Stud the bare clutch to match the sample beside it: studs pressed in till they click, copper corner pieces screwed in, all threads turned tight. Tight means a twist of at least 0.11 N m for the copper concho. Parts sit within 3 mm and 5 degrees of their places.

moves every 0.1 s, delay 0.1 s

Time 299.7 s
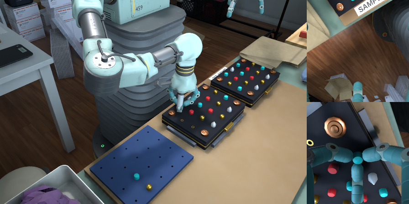C541 R525649417500600500525500597012t500486633i512507633m488506633e467587378 L589591500500600500429500430142t500582647i571459647m429459647e609550565

Rt500505500i495497499m505498499
Rt500500499i499499499m502500499
Rt500507495i489494492m511494492
Rt500512490i482490484m518490484
Rt500514490i481489483m519489483
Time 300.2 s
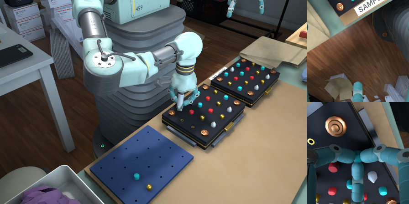C541 R525649417500600500525500597010t500487633i511506634m488506634e467586378 L589591500500600500429500430142t500582647i571459647m429459647e609550565

R498500501
R498502501
R498507501
R497514501t500514489i480488481m520488481
R496517501t500516488i478487479m522487479
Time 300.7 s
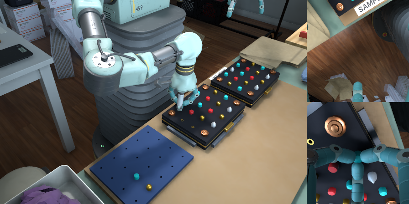C541 R525649418501600500525500597010t500487632i511507633m488506633e466587378 L589591500500600500429500430142t500582647i571459647m429459647e609550565

Rt500518486i476486476m524486476
Ri476486476m525486475
Ri476486477
R497511501t500519486
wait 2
R498502500t500510494i486492490m515492490
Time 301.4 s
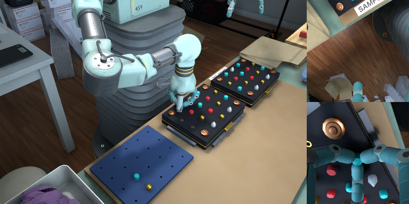C541 R525651418501600500525500597010t500487632i511506632m488506633e466588378 L589591500500600500429500430142t500582647i571459647m429459647e609550565

R498492499t500501500i499500500m501500500
R496483495t500498500i501501500m499501500
R493476488t500497500i502501500m498501500
R484477472t500495500i503502500m497502500
R475484457t500494500i506503500m495503500
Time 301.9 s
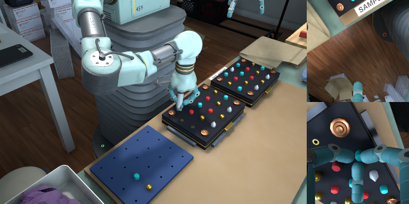C541 R523646414500600500525500597014t500484632i512507632m486508633e464584377 L589591500500600500429500430142t500582647i571459647m429459647e609550565

R469492445
R467496439i504502500
R466498437
R466499437
R465499437
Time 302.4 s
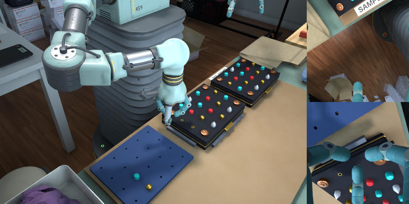C541 R510644392500600500525500597024t500480632i517510632m482510633e442579373 L589591500500600500429500430142t500582647i571459647m429459647e609550565

R465499438
R465499437
R466499438
R468499441
R470500446
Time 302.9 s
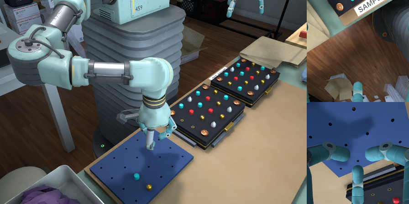C541 R496644368500600501525499597025t500479632i517510632m482510633e427575375 L589591500500600500429500430142t500582647i571459647m429459647e609550565

R474503453
R477507459
R482512468
R486515476
R490516484
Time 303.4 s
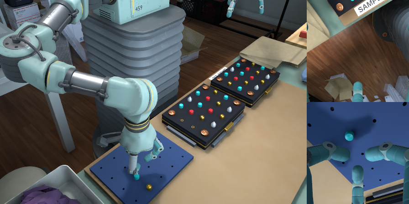C541 R487647352500600501525499597025t500479632i517510632m482510633e422575376 L589591500500600500429500430142t500582647i571459647m429459647e609550565

R493513490
R496509495
hold
hold
hold
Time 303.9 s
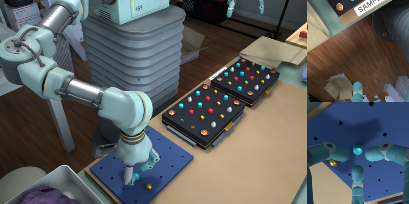C541 R486651349500600500525500597025t500479632i517510632m482510633e422576376 L589591500500600500429500430142t500582647i571459647m429459647e609550565

hold
hold
R500498501
hold
R501498502
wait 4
R499507501
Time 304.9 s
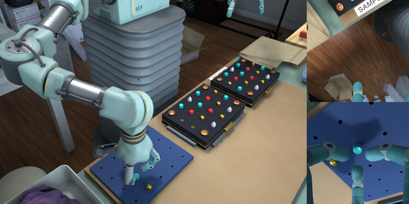C541 R486651350500600500525500597025t500479632i517510632m482510633e422576376 L589591500500600500429500430142t500582647i571459647m429459647e609550565

R499514501
R499518501
R499516500
R499512500e504503500
R499508501t500504500i497498500m504498499
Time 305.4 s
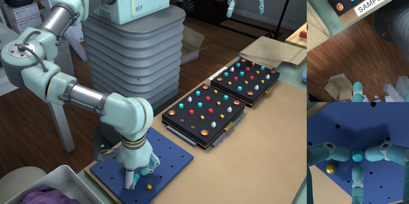C541 R486657349500600500525500597025t500479632i517510632m482510633e423579376 L589591500500600500429500430142t500582647i571459647m429459647e609550565

R499505501t500505500i496498500m505497499
R500503501i496498500
Rt500504500i496498500m504498500
R500501501t500503500i496498500m504498500
Rt500503500i496498500m504498500
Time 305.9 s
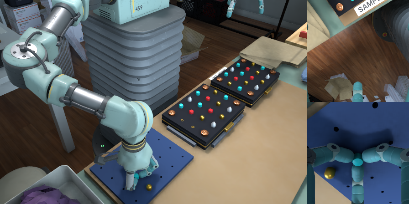C541 R486659350500600500525500597013t500485632i513507633m488507633e424579376 L589591500500600500429500430142t500582647i571459647m429459647e609550565

Rt500500499i499499499m501499499
Rt500502498i496498497m504498497
Rt500504497i494496495m506496495
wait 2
R499497501t500503498i495497497m505497497
R499494501t500502499i496498498m504498498
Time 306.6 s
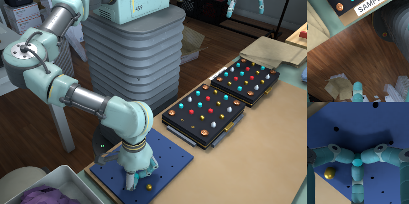C541 R486659350500600500525500597011t500486631i512507631m488506631e424579376 L589591500500600500429500430142t500582647i571459647m429459647e609550565

R499489501
R499484501i497499498m503498498
R500476501t500502499
R502469503i497499498
R512463512t500501499m502498498
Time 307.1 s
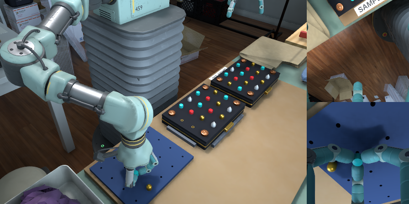C541 R486653350500600500525500597012t500485632i512507632m488507632e423576376 L589591500500600500429500430142t500582647i571459647m429459647e609550565

R523462523
R535471535i498499499
R542482543m503499499
R546492548
R548496550
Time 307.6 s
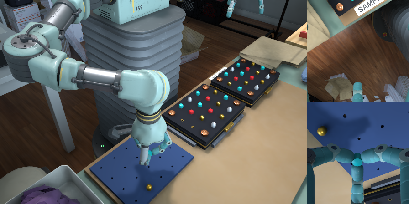C541 R499643362500600500525500597012t500485632i512507632m488507632e430574374 L589591500500600500429500430142t500582647i571459647m429459647e609550565

R548498550
R548499549
R545499547
R542499543
R537499539
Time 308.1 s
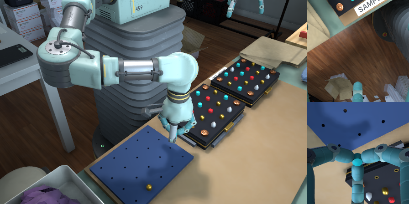C541 R518643379500600500525500597012t500485632i512507632m488507632e448577373 L589591500500600500429500430142t500582647i571459647m429459647e609550565

R532500534
R527501529
R522502524
R517502518
R512502513
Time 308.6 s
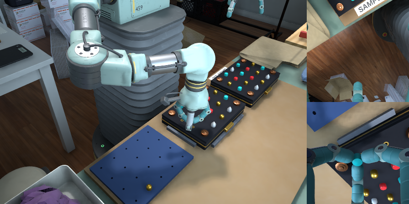C541 R530644390500600500525500597012t500485632i512507632m488507632e461579375 L589591500500600500429500430142t500582647i571459647m429459647e609550565

R507501508
hold
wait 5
R498499500
Ri499498499m502498498
hold
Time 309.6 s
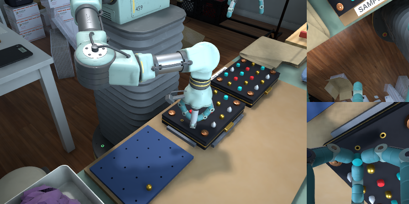C541 R532644392500600500525500597012t500485632i512507632m488507632e463580376 L589591500500600500429500430142t500582647i571459647m429459647e609550565

hold
R499506500t500502499i497498498m503498498
R499513500t500504498i495497497m505496497
R499517501i494497496m505496496
R499515501t500505498m506496496
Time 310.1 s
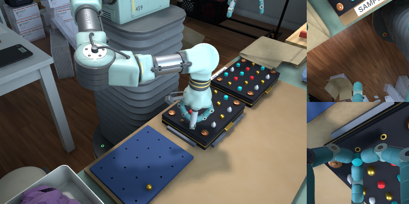C541 R532647392500600500525500597012t500485632i512506632m488506631e463582376 L589591500500600500429500430142t500582647i571459647m429459647e609550565

R499512501
R499508500i495497497
hold
R499503500
hold
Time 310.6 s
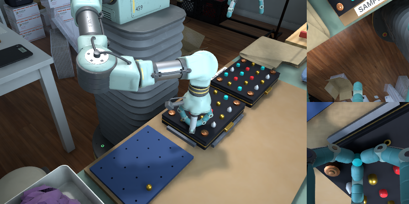C541 R532651392500600500525500597011t500486632i512506631m488506632e464584376 L589591500500600500429500430142t500582647i571459647m429459647e609550565

hold
hold
Rt500503498i496497498m504497497
Rt500501499i499499499m502499499
Rt500499500i501500500m499500500
Rt500498500i502501500m498501500
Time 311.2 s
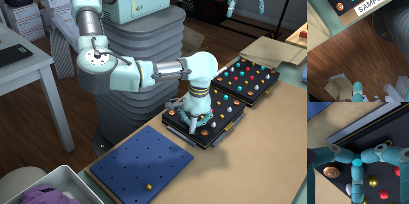C541 R532651392500600500525500597012t500485632i512507632m488506632e464584377 L589591500500600500429500430142t500582647i571459647m429459647e609550565

Rt500498500i502501500
Rt500498500
R498498500t500499500
R499494500
R499491501t500504501i497499501m503499501
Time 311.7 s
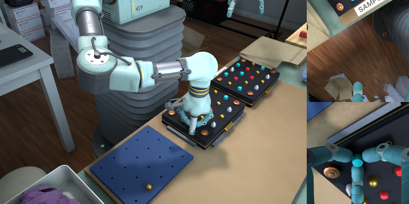C541 R532651392500600500525500597017t500483632i514508632m486507632e464584376 L589591500500600500429500430142t500582647i571459647m429459647e609550565

R499491501t500505501i496498501m500501501
hold
Rt500505500i495498500
Rt500500499i495497500
Rt500501499i499499499m501499499
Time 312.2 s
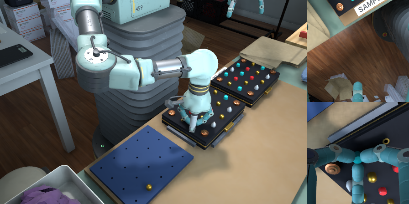C541 R532649392500600500525500597011t500487634i510506633m486508633e463583376 L589591500500600500429500430142t500582647i571459647m429459647e609550565

Rt500508494i491494492m510494493
Rt500514490i484491484m517490486
Rt500513491i485491486m515491488
R499501500t500514489i483490484m517490486
R499504500t500515488i481489482m518489485
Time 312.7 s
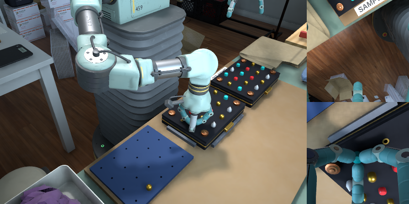C541 R532649392500600500525500597010t500487633i510505633m487508632e463583376 L589591500500600500429500430142t500582647i571459647m429459647e609550565

R498510501t500514489i482490483m517490486
R498516502t500516488i480489481m519488484
R497517502t500518486i478488478m521487482
Rt500519485i476487476m523486479
hold
